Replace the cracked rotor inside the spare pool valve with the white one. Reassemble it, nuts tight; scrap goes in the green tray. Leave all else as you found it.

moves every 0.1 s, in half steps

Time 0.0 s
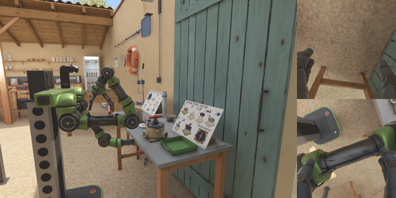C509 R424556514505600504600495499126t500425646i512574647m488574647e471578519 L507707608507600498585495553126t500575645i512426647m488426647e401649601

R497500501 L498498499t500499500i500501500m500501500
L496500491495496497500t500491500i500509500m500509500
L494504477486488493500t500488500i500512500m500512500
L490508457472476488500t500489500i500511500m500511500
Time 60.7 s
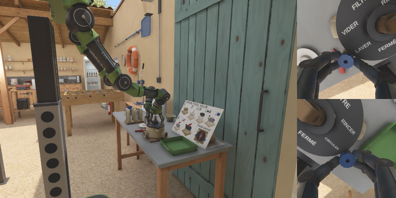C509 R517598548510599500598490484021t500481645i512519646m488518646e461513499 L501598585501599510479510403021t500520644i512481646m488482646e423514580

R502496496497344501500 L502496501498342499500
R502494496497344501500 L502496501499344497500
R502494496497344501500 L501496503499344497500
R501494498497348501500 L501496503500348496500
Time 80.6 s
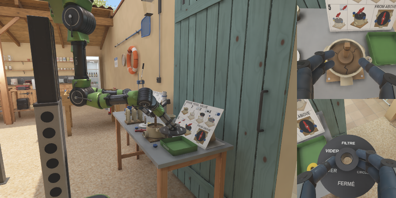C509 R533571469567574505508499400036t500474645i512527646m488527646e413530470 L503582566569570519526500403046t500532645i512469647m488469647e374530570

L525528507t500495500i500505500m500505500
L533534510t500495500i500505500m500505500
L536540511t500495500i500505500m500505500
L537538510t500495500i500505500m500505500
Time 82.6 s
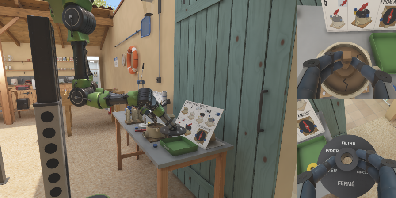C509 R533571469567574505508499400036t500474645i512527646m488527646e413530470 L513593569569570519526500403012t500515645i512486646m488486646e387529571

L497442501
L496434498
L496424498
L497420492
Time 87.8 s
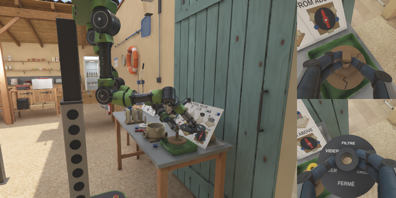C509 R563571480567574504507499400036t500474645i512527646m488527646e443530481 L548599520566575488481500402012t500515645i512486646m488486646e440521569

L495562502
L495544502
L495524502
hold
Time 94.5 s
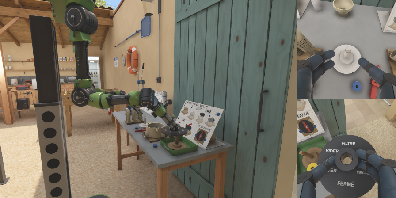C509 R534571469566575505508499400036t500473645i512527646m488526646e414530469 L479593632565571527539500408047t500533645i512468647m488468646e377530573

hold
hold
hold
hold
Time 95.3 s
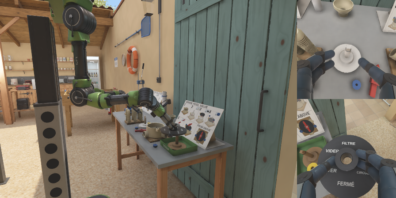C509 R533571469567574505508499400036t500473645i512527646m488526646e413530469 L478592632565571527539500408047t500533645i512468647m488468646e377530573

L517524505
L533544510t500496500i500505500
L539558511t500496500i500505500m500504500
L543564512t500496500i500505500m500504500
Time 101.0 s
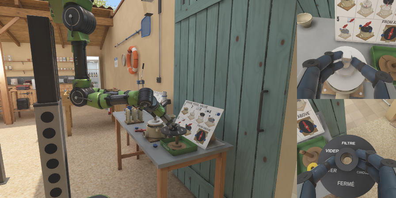C509 R534571469567574505508499400036t500473645i512527646m488526646e414530469 L511581568571562534542503409012t500516644i512486646m488488646e379530569

L494524499
L492522499
L494522499t500486495i500513495m500511496
L496526500499500502500
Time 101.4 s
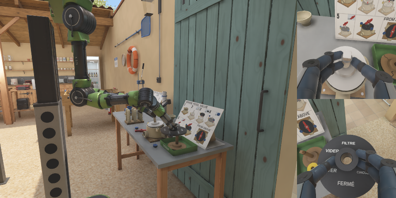C509 R534571469567574505508499400036t500473645i512527646m488526646e414530469 L510585568571561535542503409012t500516644i512486646m488488646e379530569

L505528502496500509500
L513528506493500516500
L515526506489500519500
L512522507492500518500
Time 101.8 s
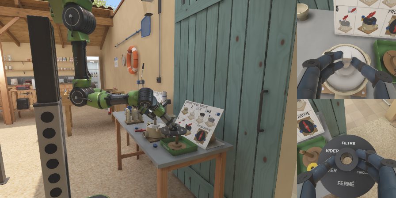C509 R534571469567574505508499400036t500473645i512527646m488526646e414530469 L512590568567567532542503409012t500516645i512486646m488488646e384529569

L505516504494500513500
L501506503
hold
hold
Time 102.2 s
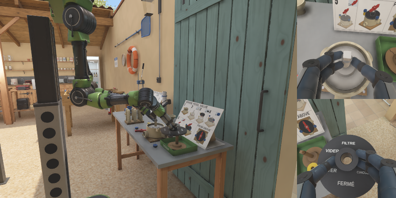C509 R534571469567574505508499400036t500473645i512527646m488526646e414530469 L513593569563572531541503409012t500516645i512486646m488488646e387529569

hold
hold
Lt500493498i500507498m500506498
Lt500501500i500501500m500501500
Lt500501500i500499500m500498500
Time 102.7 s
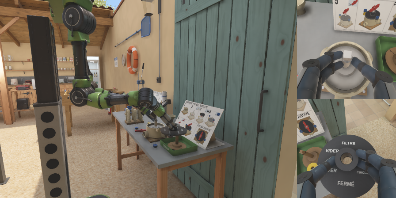C509 R534571469567574505508499400036t500473645i512527646m488526646e414530469 L513593569563572531541503409014t500518645i512485647m488488647e387529569

R496496505 Lt500502500i500497500m500497500
R492496523500496500500 Lt500503500i500496500m500496500
R486498546500494500500 L496496500t500508500i500492500m500490500
R480500581500490500500 L483484495t500516500i500485500m500482500
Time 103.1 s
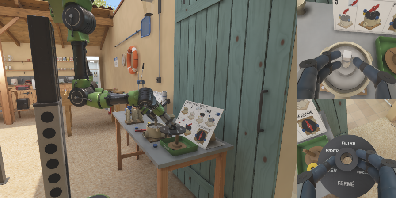C509 R533571473566575506510499400036t500473645i512527646m488526646e413530469 L513592568563571531541503409026t500523645i512479647m488481647e387529569

R475500607500486500500 L468468488t500517500i500482500m500480500
R470500622500482500500 L449448482
R467500630500482500500 L433434484500502500500
R468500632500482500500 L422434508498506499500
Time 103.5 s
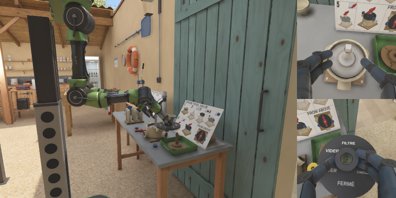C509 R529571494565575512519499402036t500473645i512527646m488526646e409529468 L504584566563572530541503409057t500538645i512464647m488464647e379530569

R468502634502482501500 L418446538498508499500
R469502635502480501500 L418460569498512499500
R469502635502480501500 L418468588499514497500
R469500635502480501500 L418472597499514497500
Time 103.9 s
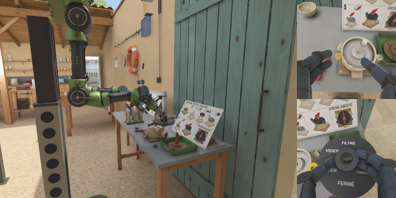C509 R524572516563575519529499404036t500473645i512527646m488526646e410529466 L491577577565572525534501406058t500538645i512463647m488463647e365529568

R470500633502480501500 L417474601499514497500
R470500633502480501500 L417474601499514497500
R468500632502482501500 L418476602501514498500
R468500632502482501500 L420476598500514500500
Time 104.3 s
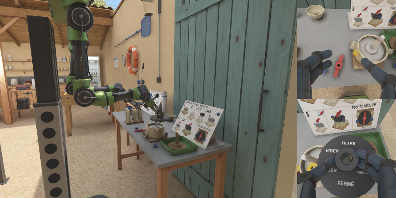C509 R519573539561575525539500408036t500473645i512527646m488526646e415530467 L477573594568571519526500403058t500538645i512463647m488463647e358528562

R468500632500482500500 L424478593500514500500
R472500630500480500500 L438482578500512500500
R472500623502482501500 L452486560500508500500
R477500601502484501500 L471492536500504500500
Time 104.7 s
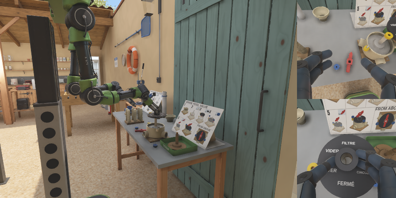C509 R515573561558576531548500412036t500473645i512527646m488526646e423529472 L468570606570570513519499402058t500538645i512463647m488463647e361528558

R482500577502488501500 L484496517
R487498545
hold
hold
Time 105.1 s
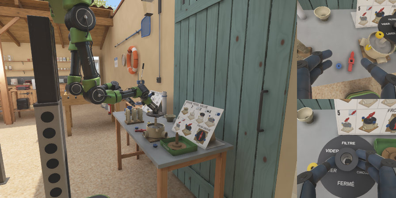C509 R513573569556576534552500414036t500473645i512527646m488526646e426529476 L467570608570570513519500402058t500538645i512463647m488463647e361528558

R498498499
hold
hold
hold
R501512498
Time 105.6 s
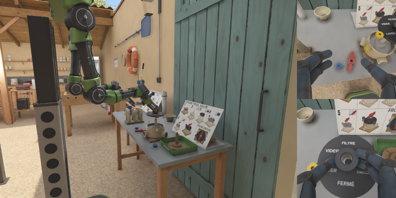C509 R513574569556576534552500414036t500473645i512527646m488526646e427529477 L467570608570571513519500402058t500538645i512463647m488463647e361528558

R501526498499500502500
R501542498
R501550498
R501562498
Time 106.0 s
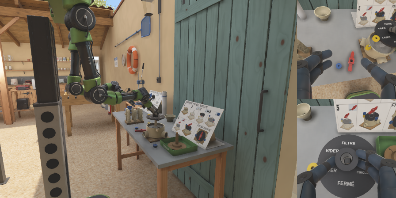C509 R513581569555576534552500414036t500473645i512527646m488526646e427529477 L467570608570571513519500402058t500538645i512463647m488463647e361528558

R499570497
R496566498
R496556498
R496546498
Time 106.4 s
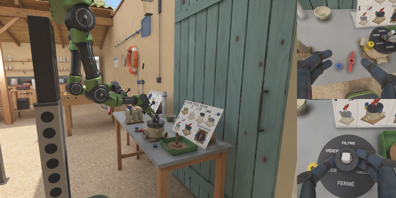C509 R513592569555576534552500414036t500473645i512527646m488526646e429528479 L467570608570571513519500402058t500538645i512463647m488463647e361528558

R496538498
R499524497
hold
R499502497
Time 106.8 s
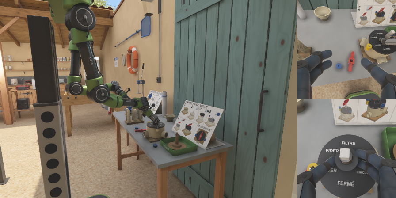C509 R513596569555576534552500414036t500473645i512527646m488526646e430528480 L467570608570571513519500402058t500538645i512463647m488463647e361528558

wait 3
R498500499t500511497i500490497m500490497
Rt500504499i500497499m500497499
Rt500499500i500501500m500501500
Rt500498500i500502500m500502500
Rt500497500i500503500m500503500
R497498497t500496500i500504500m500504500 L500500500499498502500
R486482492t500491500i500508500m500508500 L502506501496490505500
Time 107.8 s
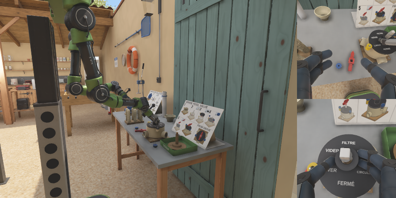C509 R513596569555576534552500414045t500469645i512531646m488531646e430528480 L467570608569571514520499402058t500538645i512463647m488463647e361528558

R475466482 L505514504491480511500
R462446468498500504500 L508524508485468520500
R456438450495502507500t500498500 L510532511481456524500
R470446428488504517500 L512538512476448529500
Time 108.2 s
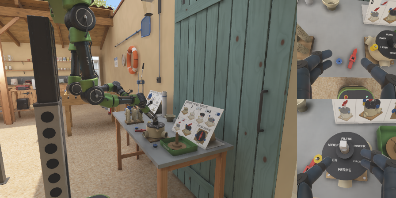C509 R507588563553578532551500414057t500462645i512537646m488536646e424529474 L468574610558580519539494408058t500538645i512463647m488463647e362529560

R489466406482508525500 L514540513473444532500
R509484390476510535500 L515542515473442532500
R520498380472512540500 L517542516475440533500
R525506378471512542500 L517544516475440533500
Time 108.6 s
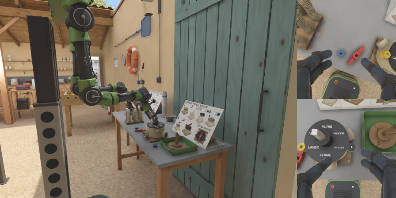C509 R508586545539590519547499412058t500462645i512537646m488536646e422530471 L470582613534592521568492427058t500538645i512463647m488463647e366529565

R524512380471512542500 L515546515473442532500
R520526393472512540500 L513552515474444530500
R520542410473510536500 L511562514476446531500
R514568434478508530500 L509576510479450528500
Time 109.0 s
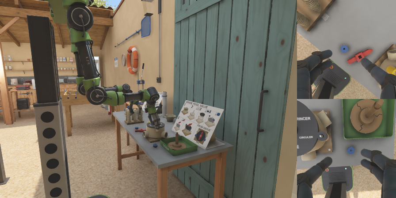C509 R511590529521598505543495410058t500462645i512537646m488536646e429529474 L472590615513598515587496451058t500538645i512463647m488463647e375530571

R509588458482506525500 L508588508480456526500
R505602478485506520500 L505600504482460521500
R502606490486504516500 L503602503486466518500
R499592497491504511500 L499588502489474515500
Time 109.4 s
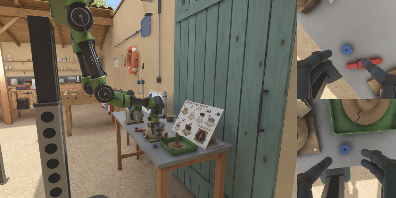C509 R512608524506600494540492409058t500462645i512537646m488536646e438527477 L473609616495600505597506475058t500538645i512463647m488463647e385529576

R498570499494502508500 L498566499492482509500
R498542499 L498540499496488505500
hold
hold
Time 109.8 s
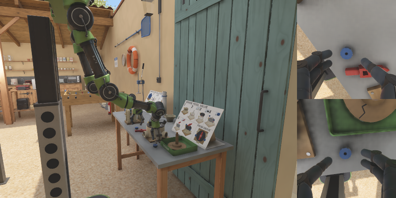C509 R512615524503600492540491409058t500462645i512537646m488536646e444525480 L473616616492600501598508482058t500538645i512463647m488463647e390528579

L496500498500500500500
hold
L498498499
R498502499t500505500i500495500m500495500 L500502500t500495500i500505500m500505500
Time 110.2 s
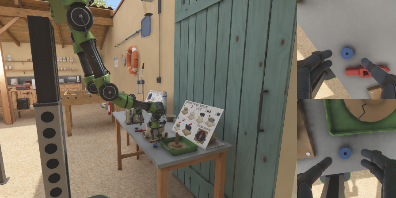C509 R512615524504600492540491409057t500462645i512537646m488536646e444525480 L473616616492600501598508481058t500538645i512463647m488463647e390528579

R497510501 L500510500
R496520500t500505500 L498518499t500495500i500505500m500505500
R496528500t500505500i500495500m500496500 L498526499t500495500i500505500m500505500
R496532500t500505500m500496500 L498530499t500495500i500505500m500505500
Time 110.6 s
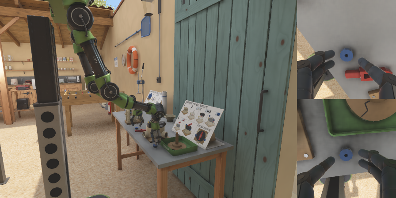C509 R512619524503600492540491409045t500468646i512531646m488531646e445525480 L473619616492600501598509481045t500531645i512469647m488469647e391528579

R496534500t500505500i500496500m500496500 L497532501t500495500i500505500m500505500
R497530501t500505500i500496500m500496500 L497530501t500495500i500505500m500505500
R496526498t500505500i500496500m500496500 L498526499t500495500i500505500m500505500
R498516499500502500500t500505500i500496500m500496500 L498516499t500495500i500505500m500505500
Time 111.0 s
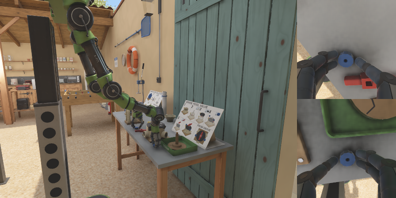C509 R512624524503600492540491409035t500475645i512526646m488526646e448523482 L473624616491600501598509481033t500525645i512475647m488475647e393527581

R498508499t500505500i500496500m500496500 L498508499t500495500i500505500m500505500
Rt500505500i500496500m500496500 Lt500495500i500505500m500505500
Rt500505500i500496500m500496500 Lt500495500i500505500m500505500
Rt500505500i500496500m500496500 Lt500498500i500505500m500505500
